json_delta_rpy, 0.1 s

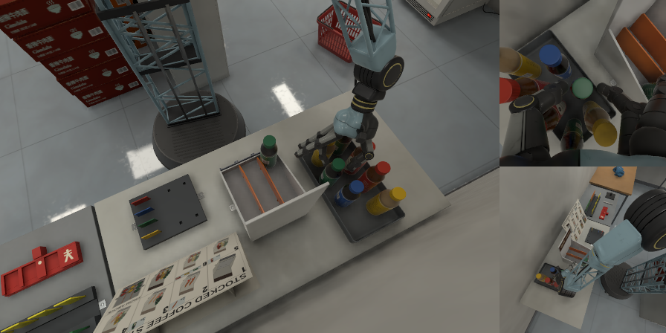R 674 492 175, 45 -28 -85, -49 -87 3, 52, tips 0 -39 175, 30 125 156, 0 37 178, -30 119 162. Base. Camera 913 184 902, -38 5 -93, 24 97 -4

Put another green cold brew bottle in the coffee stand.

{"arm": {"position": {"x": -0.1, "y": -0.1, "z": -0.4}}}
